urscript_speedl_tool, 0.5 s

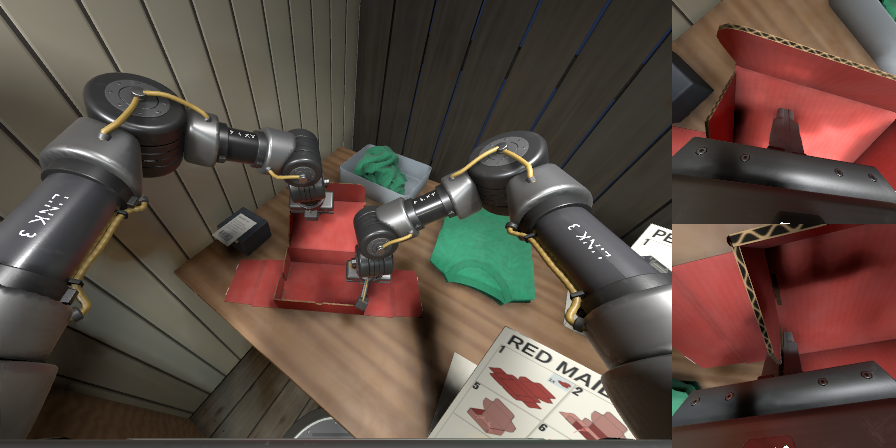R 83 642 370, 2 95 31, -100 0 4, 2. L -60 519 519, 1 88 47, 100 1 -3, 0. Base. Head 0 48. Camera 663, 0 74 68, 100 0 0

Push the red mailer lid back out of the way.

speedl(in_tool([0.000, 0.000, 0.000, 0.00, 0.00, 0.00]), a=5) # right
rq_move(254) # right
speedl(in_tool([-0.042, 0.001, 0.161, -0.01, -0.38, 0.00]), a=5) # left
rq_move(254) # left
set_base([0.000, 0.000, 0.000])
set_head([0.00, 0.00])
